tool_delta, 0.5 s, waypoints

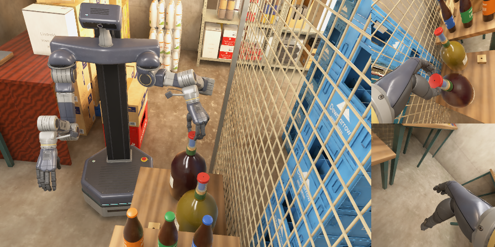R -481 930 767, 0 100 0, 14 0 -99, 96, tips 15 -12 123, 21 106 124, 4 106 125, -13 107 122, -28 104 102. L 97 728 877, -1 100 -2, -54 1 84, 38, tips 16 -20 124, 24 -72 125, 6 -72 125, -10 -43 56, -22 -41 51. Base. Camera 1111, 5 61 79, 100 -9 0

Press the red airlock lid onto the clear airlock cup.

R500500500 L500500501500500500508t500503500i500496500m500496500r500501500l500500500 B500500500
